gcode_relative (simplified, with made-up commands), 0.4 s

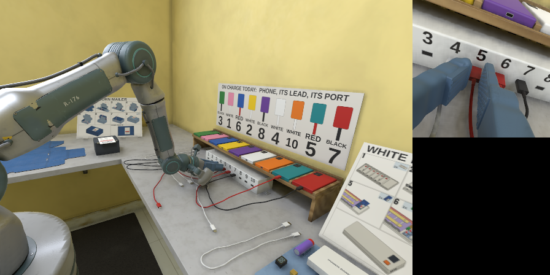R 599 471 44, 90 32 -28, 34 -94 5, 13. Base. Camera 357 -332 426, 20 94 -28, 98 -20 4

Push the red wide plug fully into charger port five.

G91 G1 X2.1 Y2.4 Z-5.5
